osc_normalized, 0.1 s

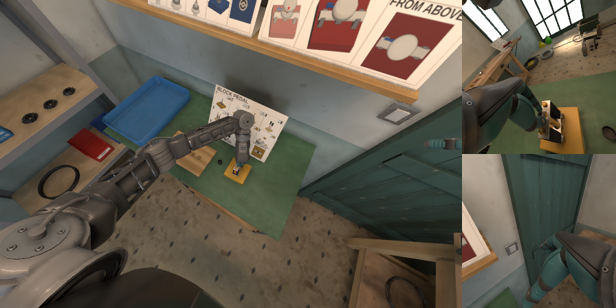R 539 -258 612, 49 29 -82, 50 -87 0, 96, tips 15 -12 123, 21 106 124, 4 106 125, -13 107 122. L 491 150 147, 1 0 -100, 84 54 1, 4, tips 15 -33 124, 16 -60 125, 7 -44 65, -10 -42 58. Base. Head 31 64. Camera 213 32 846, 38 22 -90, 51 -86 0

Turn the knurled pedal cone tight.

[0.000, 0.000, 0.000, 0.000, 0.000, 0.000, -1.00, 0.000, 0.000, 0.000, 0.000, 0.000, 0.000, 0.000, 0.000, 0.000, 0.000, 0.000, 0.000, 0.001, 0.005, 0.003, 0.000, 0.000, 0.000, 1.00, 0.001, 0.010, 0.004, 0.000, 0.000, 0.000, 0.000, 0.000, 0.000, 0.000, 0.001, 0.007, 0.000, 0.000, 0.000, 0.000, 0.000]
